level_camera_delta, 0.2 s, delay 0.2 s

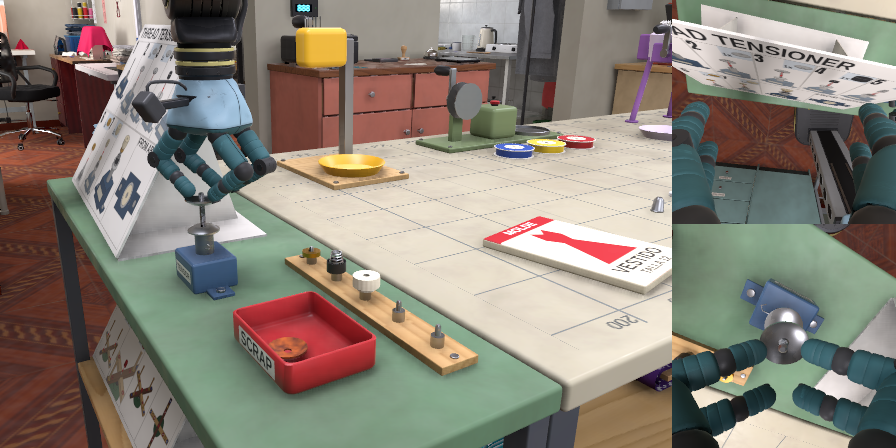R -131 188 635, 0 100 0, -86 0 51, 21, tips 18 -18 109, 19 19 109, -19 14 106, -19 -14 107. L -281 -58 893, 0 100 0, 63 0 -77, 112, tips 19 66 131, 19 -66 131, -19 -66 131, -19 66 131. Camera 272, 0 32 95, 100 0 0

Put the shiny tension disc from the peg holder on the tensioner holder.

R500525500500500500486t500503499i500496497m500500500r500500500 L500500500500500500500
